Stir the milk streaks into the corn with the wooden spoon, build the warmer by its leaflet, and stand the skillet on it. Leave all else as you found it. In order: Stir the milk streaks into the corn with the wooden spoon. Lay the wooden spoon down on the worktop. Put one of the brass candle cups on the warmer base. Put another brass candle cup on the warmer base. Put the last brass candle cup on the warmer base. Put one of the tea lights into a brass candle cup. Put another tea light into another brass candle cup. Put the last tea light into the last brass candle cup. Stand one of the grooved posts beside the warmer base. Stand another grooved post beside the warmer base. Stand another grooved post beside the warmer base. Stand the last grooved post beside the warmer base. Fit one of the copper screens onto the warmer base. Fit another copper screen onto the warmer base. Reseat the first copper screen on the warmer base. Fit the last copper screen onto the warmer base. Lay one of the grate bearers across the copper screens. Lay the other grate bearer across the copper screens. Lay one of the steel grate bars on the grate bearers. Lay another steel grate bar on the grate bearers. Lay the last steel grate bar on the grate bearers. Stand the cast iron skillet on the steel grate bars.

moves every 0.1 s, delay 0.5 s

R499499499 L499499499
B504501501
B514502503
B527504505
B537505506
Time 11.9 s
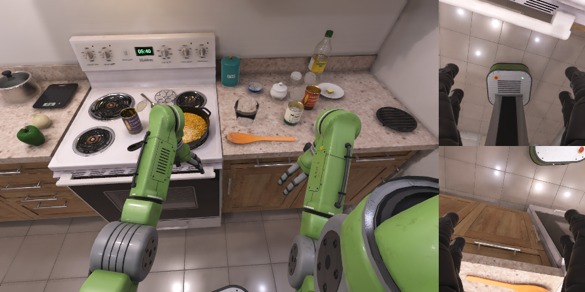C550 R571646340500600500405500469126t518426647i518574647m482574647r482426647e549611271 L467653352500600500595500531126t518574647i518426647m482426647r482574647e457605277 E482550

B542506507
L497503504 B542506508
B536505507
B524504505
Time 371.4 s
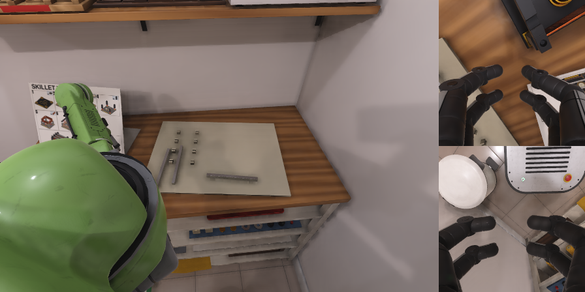C546 R562705229501600500422500563034t519475630i518525631m482525631r482475630e519629166 L399645389500600502414499550022t518519647i518481646m482481646r482519647e441595323 E539546

L554500503500516499500
L554500500500516500500
Re500501500 L554499497499516500500e523498493
L554499495499516500500
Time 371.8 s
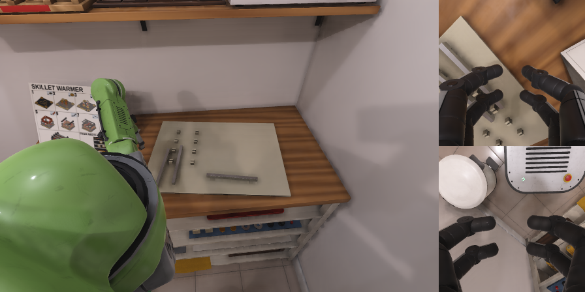C546 R561705229501600500422500563034t519475630i518525631m482525631r482475630e519629166 L422645395500600502428499569022t518519647i518481646m482481646r482519647e452597323 E539546

L553499492500517499500
L553499489500517499500
L552499487500517500500
L551500485499517500500
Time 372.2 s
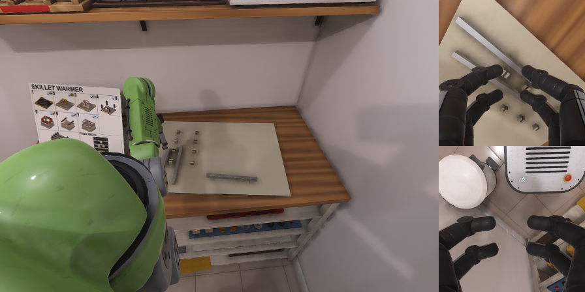C546 R561705229501600500422500563034t519475630i518525631m482525631r482475630e519629166 L445645396500600501447499585022t518519647i518481646m482481646r482519647e462598321 E539546

L550503482499517500500
Re500500499 L547508480500516500500e516511486
L543517480500515499500
L538526481499514499500
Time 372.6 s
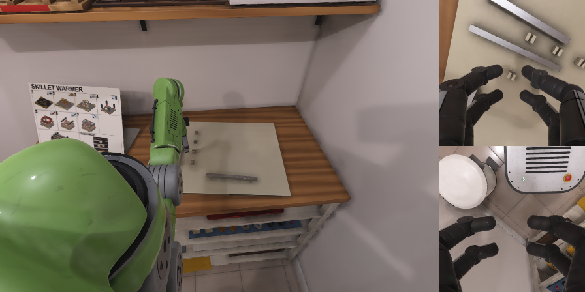C546 R561705229501600500422500563034t519475630i518525631m482525631r482475630e518629166 L468645393500600501470499595022t518519647i518481646m482481646r482519647e471598316 E539546

L527526485499511500500
L516521489500507500500
L508512494
L502504498500501499500
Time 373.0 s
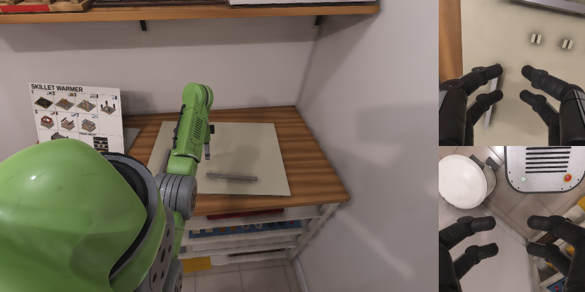C546 R561705229501600500422500563034t519475630i518525631m482525631r482475630e518629166 L489648385499600501495499600022t518519647i518481646m482481646r482519647e478602310 E539546

hold
hold
L500499499
hold
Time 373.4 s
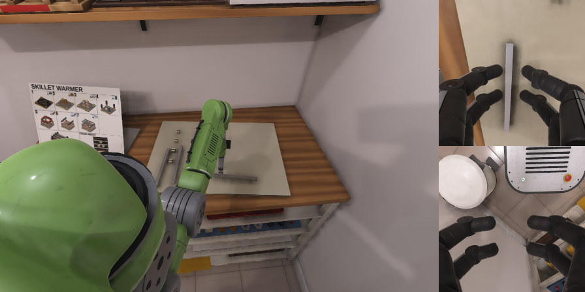C546 R561705229501600500422500563034t519475630i518525631m482525631r482475630e518629166 L500658380499600500509500600022t518519647i518481646m482481646r482519647e480608306 E539546

L499499499
hold
hold
hold
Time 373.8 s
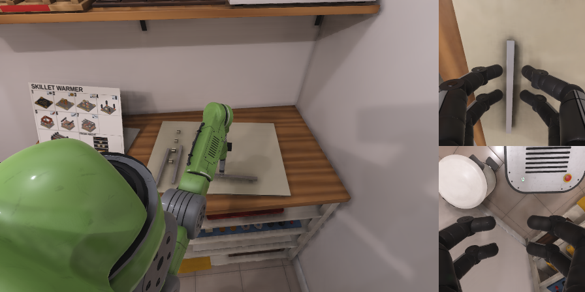C546 R561705229501600500422500563034t519475630i518525631m482525631r482475630e518629166 L500658380500600500509500600022t518519647i518481646m482481646r482519647e480608306 E539546

L512507497
L524514495
L529517495
L528516495
L520518496
L510518498
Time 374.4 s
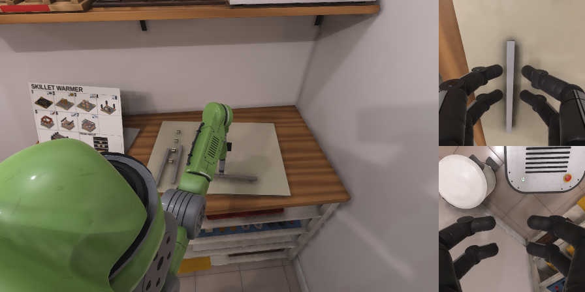C546 R561705229501600500422500563034t519475630i518525631m482525631r482475630e518629166 L500658380500600500509500600022t518519647i518481646m482481646r482519647e481608306 E539546

L503513498
L500506498
L500502499
hold
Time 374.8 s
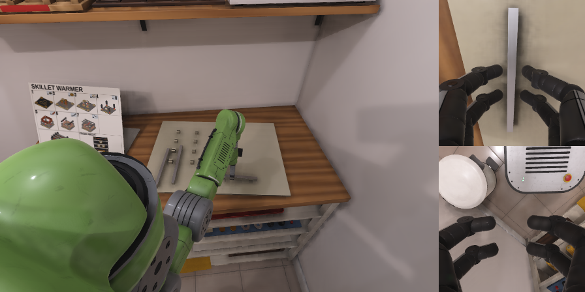C546 R561705229501600500422500563034t519475630i518525631m482525631r482475630e518629166 L512666378500600500509500600022t518519647i518481646m482481646r482519647e485612306 E539546

hold
Lt500497500i500502500m500502500r500497500
Lt500495500i500505500m500505500r500495500
Lt500495500
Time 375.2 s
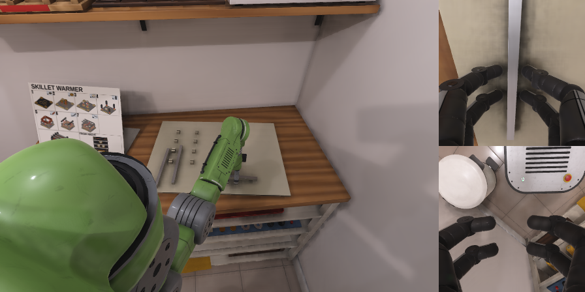C546 R561705229501600500422500563034t519475630i518525631m482525631r482475630e518629166 L514671377500600500509500600022t518519647i518481646m482481646r482519647e485614306 E539546

Lt500495500i500505500m500505500r500495500
Lt500495500i500505500m500505500r500495500
Lt500495500i500505500m500505500r500495500
Lt500499500i500501500m500501500r500499500
Lt500491496i500512495m500512495r500488495
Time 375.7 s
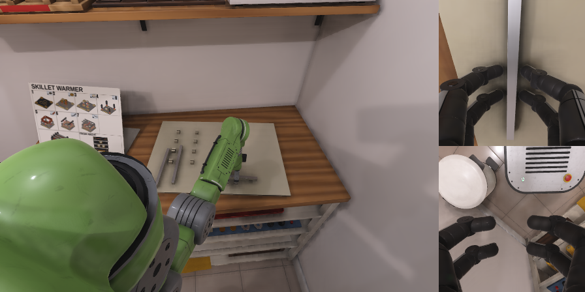C546 R561705229501600500422500563034t519475630i518525631m482525631r482475630e518629166 L514671378500600500509500600016t518516647i518484646m482484646r482516647e485614306 E539546

Lt500483491i500524487m500524487r500476487
Lt500477487i500531482m500531482r500468481
Lr500470482
hold
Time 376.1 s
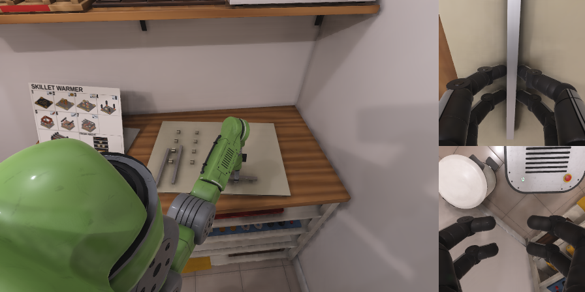C546 R561705229501600500422500563034t519475630i518525631m482525631r482475630e518629167 L514671378500600500509500600009t518512647i518487647m482487647r482512647e485614306 E539546

L499499499t500479489
L499495499
L500490499
L500483500
L500481499
L500486499
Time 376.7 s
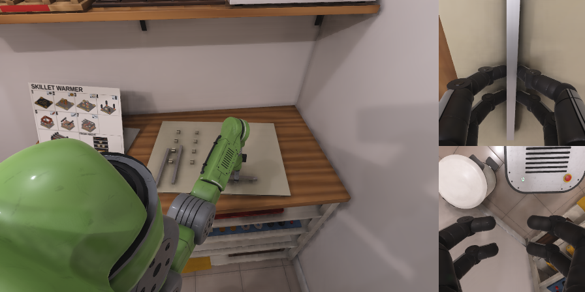C546 R561705229501600500422500563034t519475630i518525631m482525631r482475630e518629166 L514671377500600500509500600006t518510646i518489646m482489646r482510646e485614306 E539546

hold
hold
hold
hold
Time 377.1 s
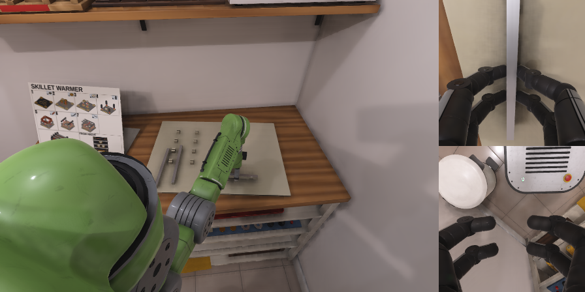C546 R561705229501600500422500563034t519475630i518525631m482525631r482475630e518629166 L514666377500600500509500600006t518510646i518489646m482489646r482510646e485612306 E539546

L494484503
L486470508
L477462515500499500500
L469463519500498500500
L461467522500498500500
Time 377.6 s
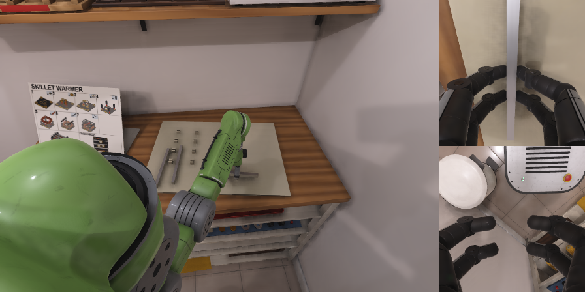C546 R561705229501600500422500563034t519475630i518525631m482525631r482475630e518629166 L514665377500600500509500600006t518510646i518489646m482489646r482510646e485611306 E539546

L456475522500498500500
L453485521500498500500
L450493520500498501500
L448497518500498501500
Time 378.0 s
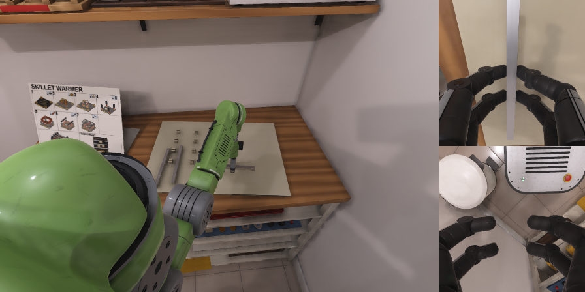C546 R561705229501600500422500563034t519475630i518525631m482525631r482475630e518629166 L507653382500600500508500600006t518510646i518489646m482489646r482510646e483604311 E539546

L447497515
L447498511501498500500e480493511
L446498509e479493509
L446498506501498501500e478494509
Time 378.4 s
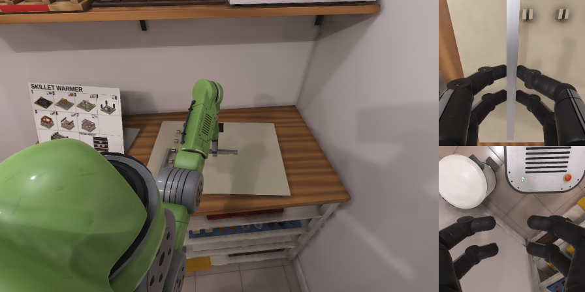C546 R561705229501600500422500563034t519475630i518525631m482525631r482475630e518629166 L488644392501600499505501600006t518510646i518489646m482489646r482510646e476598318 E539546

L446497504501498501500e478495509
L445497502501498501500e477498507
L445498499501498501500e476499505
L446498496500498501500e475498504
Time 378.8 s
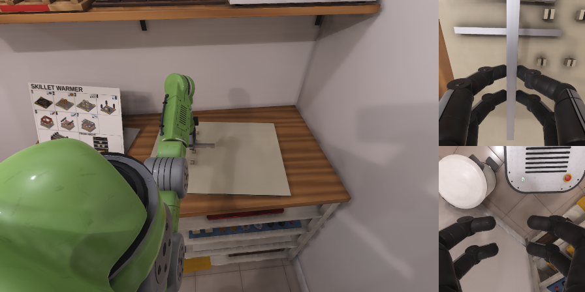C546 R561705229501600500422500563034t519475630i518525631m482525631r482475630e518629166 L465645398501600499502501600006t518510646i518489646m482489646r482510646e467595323 E539546

L446497494500498500500
L445497491501498500500
L446498489501498501500
Re501499500 L447498486500498501500e474501500
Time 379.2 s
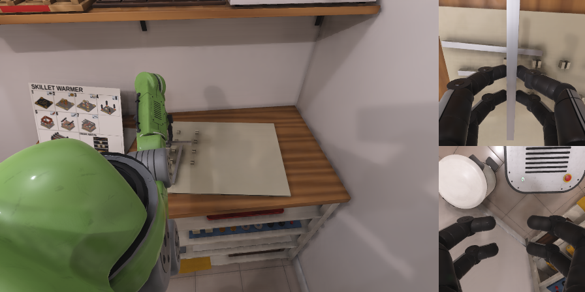C546 R561705229501600500422500563034t519475630i518525631m482525631r482475630e518629166 L441644400500600500500500600006t518510646i518489646m482489646r482510646e457593327 E539546

L448497484500498501500e474499498
L448498482
L449498480500498501500
L450498477
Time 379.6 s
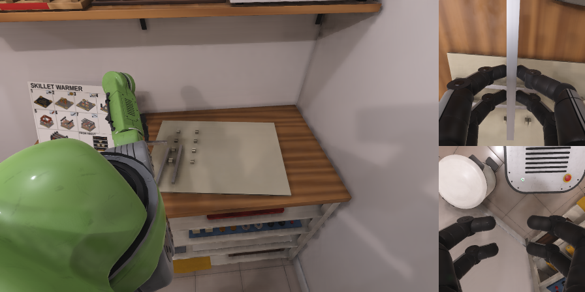C546 R561704229501600500422500563034t519475630i518525631m482525631r482475630e518629166 L417643398501600500497500600006t518510646i518489646m482489646r482510646e446590328 E539546

Re501499499 L451497475501498500500e473500493
L452498473501498500500
L454498472
L459501472500499501500
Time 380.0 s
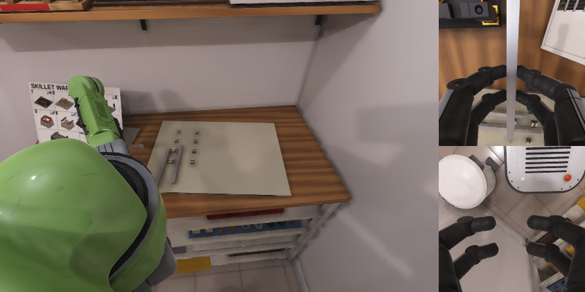C546 R562705229501600500422500563034t519475630i518525631m482525631r482475630e518629166 L394644391500600499494501600006t518510646i518489646m482489646r482510646e434589327 E539546

L466503475500498501500
L479507484
L492509492
L499506498
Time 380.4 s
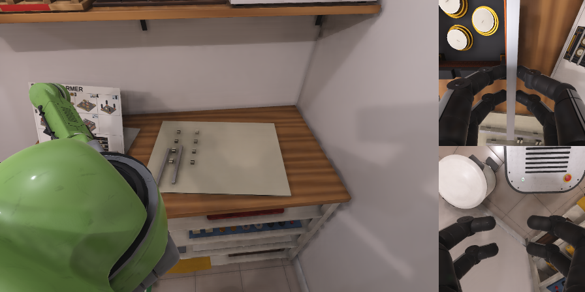C546 R562705229501600500422500563034t519475630i518525631m482525631r482475630e519629166 L373644381501600500491500600006t518510646i518489646m482489646r482510646e423588323 E539546

hold
hold
hold
hold
